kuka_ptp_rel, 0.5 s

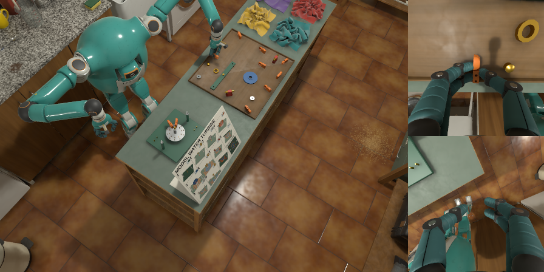R joints 89 95 -50 122 -72 98 -27, 387 -312 175, 1 0 -100, -18 -98 0, 30, tips 0 -24 146, 12 23 147, -12 23 147. L joints 53 125 -63 118 -70 57 -69, 307 511 42, 0 0 -100, 20 -98 0, 7, tips 0 13 145, 12 -11 146, -12 -11 146. Torso joints 440. Base. Camera 1165 -418 1520, -29 30 -91, 68 74 2

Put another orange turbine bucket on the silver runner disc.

R: PTP_REL {A1 0.06, A2 -0.11, A3 0.00, A4 -0.01, A5 -0.02, A6 0.08, A7 0.11}
R: GRIP(29.9)
L: PTP_REL {A1 0.12, A2 -7.53, A3 17.28, A4 6.53, A5 -3.53, A6 12.58, A7 48.81}
L: GRIP(0.0)
